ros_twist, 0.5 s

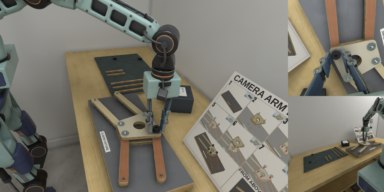R 548 -428 100, 0 0 -100, -99 15 0, 30. Base. Camera 302 -897 541, 33 78 -53, 93 -36 5

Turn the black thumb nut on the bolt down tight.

twist: {linear: {x: 0.000, y: -0.002, z: 0.000}, angular: {x: 0.00, y: 0.00, z: -1.18}}
gripper: {position: 0.016}
cmd_vel: {linear: {x: 0.000, y: 0.000}, angular: {z: 0.000}}
